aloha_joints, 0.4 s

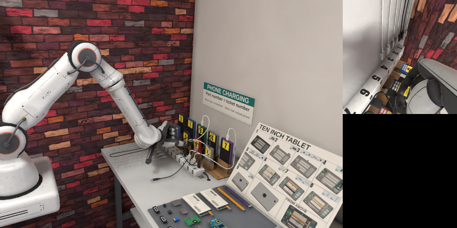R joints -2 41 110 -24 -55 -47, 800 119 88, 93 -13 -35, 11 99 -7, 0, tips 24 57 155, 26 76 157, 10 64 88, -15 61 79, -32 59 72. Torso joints 568. Base. Camera 134 -944 662, 46 83 -32, 88 -48 3
[-0.040, 0.709, 1.925, -0.427, -0.956, -0.823, 0.00, 0.024, 0.057, 0.155, 0.026, 0.076, 0.157, 0.010, 0.064, 0.088, -0.015, 0.061, 0.079, -0.032, 0.059, 0.072, 0.568, 0.000, 0.000, 0.000]

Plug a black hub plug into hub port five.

[-0.061, 0.712, 1.939, -0.337, -0.956, -0.829, 0.00, 0.025, 0.063, 0.152, 0.027, 0.070, 0.154, 0.010, 0.064, 0.088, -0.014, 0.061, 0.079, -0.031, 0.059, 0.072, 0.568, 0.000, 0.000, 0.000]
